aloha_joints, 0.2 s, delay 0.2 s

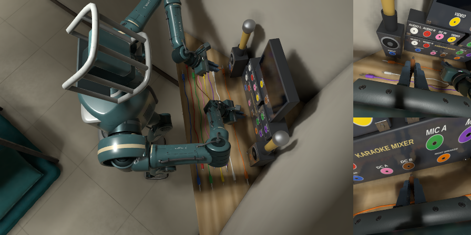R joints 87 5 -127 90 30 -65 -62, 552 -7 840, 76 0 -65, 0 -100 1, 10. L joints 110 52 -124 141 31 -74 -76, 439 183 1000, 76 0 -65, -1 -100 0, 10. Torso joints 410. Base. Camera 247 -410 1981, -1 35 -94, 99 -10 -5
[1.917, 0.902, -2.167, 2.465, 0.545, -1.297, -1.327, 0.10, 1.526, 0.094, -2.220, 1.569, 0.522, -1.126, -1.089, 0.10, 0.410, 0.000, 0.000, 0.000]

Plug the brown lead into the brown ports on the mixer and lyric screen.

[1.917, 0.902, -2.167, 2.465, 0.545, -1.298, -1.326, 0.00, 1.527, 0.091, -2.217, 1.552, 0.529, -1.117, -1.099, 0.00, 0.410, 0.000, 0.000, 0.000]
